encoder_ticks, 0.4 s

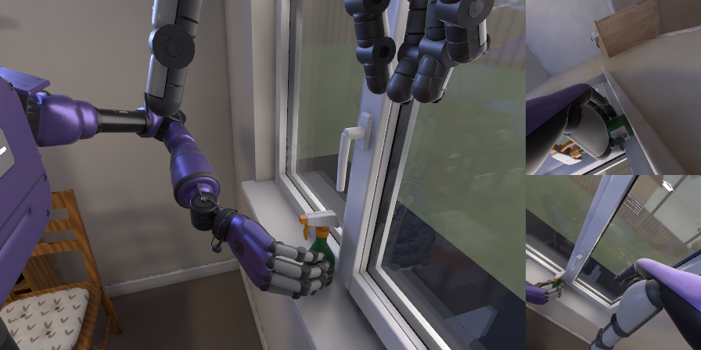R joints 144 42 -87 115 -74 97 -106, 522 -208 587, 0 0 -100, 100 0 0, 168, tips 26 -19 216, 37 182 218, 7 183 219, -22 184 213, -49 181 180. L joints 69 47 -102 125 -30 -34 16, 709 59 47, 95 -18 -25, 19 98 0, 46, tips 27 -45 217, 37 -117 219, 7 -116 219, -22 -114 213, -48 -115 191. Torso joints 566. Camera 432 -453 636, 24 85 -48, 96 -27 -1
3685,2528,1058,3354,1204,3155,841,168,26,-19,216,37,182,218,7,183,219,-22,184,213,-49,181,180,2832,2586,883,3472,1705,1662,2235,46,27,-45,217,37,-117,219,7,-116,219,-22,-114,213,-48,-115,191,566

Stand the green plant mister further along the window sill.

3685,2528,1058,3355,1205,3155,841,168,26,-18,216,37,182,218,7,183,219,-22,184,213,-49,181,180,2841,2587,883,3479,1718,1660,2230,31,28,-69,211,37,-103,216,7,-110,217,-22,-109,212,-48,-115,191,566
